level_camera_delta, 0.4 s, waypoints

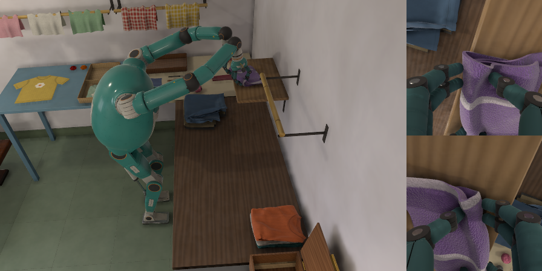R 168 1026 1576, 21 98 6, -92 21 -32, 21, tips 0 -21 146, 12 17 147, -12 18 148. L 124 1029 1701, 19 98 5, 93 -20 31, 33, tips 0 28 145, 12 -22 147, -12 -23 147. Base. Camera 2170, -3 67 74, 100 5 0

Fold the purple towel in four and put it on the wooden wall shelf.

R507501502500500500484t500500500i500492500m500491499 L507502502501501500488t500495501i500508500m500507500 B500500500
